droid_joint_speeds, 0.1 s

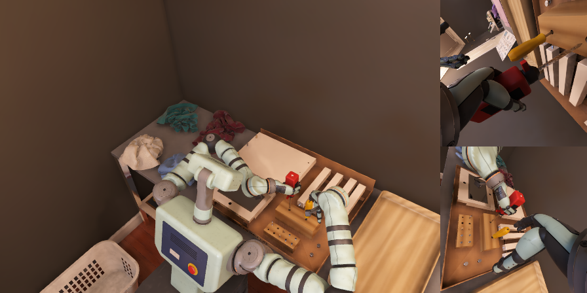R joints 134 117 -77 123 154 -92 23, 403 -300 301, 0 0 -100, 70 71 0, 81, tips 13 -11 103, 17 89 104, 4 90 105. L joints 119 31 -79 116 46 -83 41, 520 -147 227, 95 -1 -33, 0 100 -3, 17, tips 9 -17 107, 19 -52 102, 4 -41 99. Torso joints 109. Base. Camera -333 -604 1373, 50 52 -69, 65 -75 -9

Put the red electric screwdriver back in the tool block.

[0.00, 0.00, 0.00, 0.00, 0.00, 0.00, 0.00, 0.00, 0.000, 0.000, 0.000, 0.000, 0.000, 0.000, 0.000, 0.000, 0.000, -0.07, -0.02, -0.03, 0.02, -0.09, -0.02, 0.03, 0.97, 0.000, 0.000, 0.000, 0.000, 0.000, 0.000, 0.000, 0.000, 0.000, 0.000, 0.000, 0.000, 0.00]
